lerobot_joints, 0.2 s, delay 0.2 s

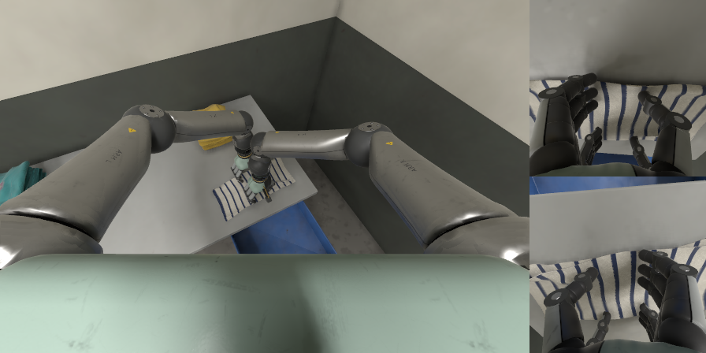R joints 68 4 -106 72 -65 -16 40, 473 21 822, 1 2 -100, -46 89 1, 59, tips 0 -39 145, 23 38 146, 0 38 147, -23 38 147. L joints 75 6 -117 55 -59 3 -98, 574 81 822, -2 1 -100, 47 -88 -2, 60, tips 0 40 145, 23 -38 147, 0 -38 147, -23 -38 147. Torso joints 875. Base. Head 0 60. Camera 123 0 1585, 49 0 -87, 0 -100 0
{"right_j1.pos": 67.5, "right_j2.pos": 4.2, "right_j3.pos": -105.9, "right_j4.pos": 71.9, "right_j5.pos": -65.1, "right_j6.pos": -16.1, "right_j7.pos": 40.0, "right_grip.pos": 47, "right_thumb_x.pos": 0.0, "right_thumb_y.pos": -39.1, "right_thumb_z.pos": 144.8, "right_index_x.pos": 23.0, "right_index_y.pos": 38.1, "right_index_z.pos": 146.5, "right_middle_x.pos": 0.0, "right_middle_y.pos": 38.1, "right_middle_z.pos": 146.7, "right_ring_x.pos": -23.0, "right_ring_y.pos": 38.1, "right_ring_z.pos": 146.7, "left_j1.pos": 74.6, "left_j2.pos": 5.7, "left_j3.pos": -117.4, "left_j4.pos": 55.0, "left_j5.pos": -58.9, "left_j6.pos": 3.5, "left_j7.pos": -98.4, "left_grip.pos": 47, "left_thumb_x.pos": 0.0, "left_thumb_y.pos": 39.9, "left_thumb_z.pos": 145.1, "left_index_x.pos": 23.0, "left_index_y.pos": -37.8, "left_index_z.pos": 146.7, "left_middle_x.pos": 0.0, "left_middle_y.pos": -37.5, "left_middle_z.pos": 146.8, "left_ring_x.pos": -23.0, "left_ring_y.pos": -37.9, "left_ring_z.pos": 147.0, "t1.pos": 875.3, "forward.pos": 0.0, "left.pos": 0.0, "turn_left.pos": 0.0, "pan.pos": 0.0, "tilt.pos": 60.2}

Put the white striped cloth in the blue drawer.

{"right_j1.pos": 67.0, "right_j2.pos": 3.8, "right_j3.pos": -106.2, "right_j4.pos": 70.7, "right_j5.pos": -64.4, "right_j6.pos": -16.1, "right_j7.pos": 39.2, "right_grip.pos": 47, "right_thumb_x.pos": 0.0, "right_thumb_y.pos": -39.4, "right_thumb_z.pos": 144.8, "right_index_x.pos": 23.0, "right_index_y.pos": 37.4, "right_index_z.pos": 146.5, "right_middle_x.pos": 0.0, "right_middle_y.pos": 38.1, "right_middle_z.pos": 146.6, "right_ring_x.pos": -23.0, "right_ring_y.pos": 37.8, "right_ring_z.pos": 146.7, "left_j1.pos": 73.9, "left_j2.pos": 4.9, "left_j3.pos": -117.8, "left_j4.pos": 53.3, "left_j5.pos": -58.4, "left_j6.pos": 3.9, "left_j7.pos": -99.0, "left_grip.pos": 47, "left_thumb_x.pos": 0.0, "left_thumb_y.pos": 39.3, "left_thumb_z.pos": 145.2, "left_index_x.pos": 23.0, "left_index_y.pos": -37.5, "left_index_z.pos": 146.7, "left_middle_x.pos": 0.0, "left_middle_y.pos": -37.2, "left_middle_z.pos": 146.7, "left_ring_x.pos": -23.0, "left_ring_y.pos": -37.5, "left_ring_z.pos": 146.9, "t1.pos": 875.2, "forward.pos": 0.0, "left.pos": 0.0, "turn_left.pos": 0.0, "pan.pos": 0.1, "tilt.pos": 60.0}
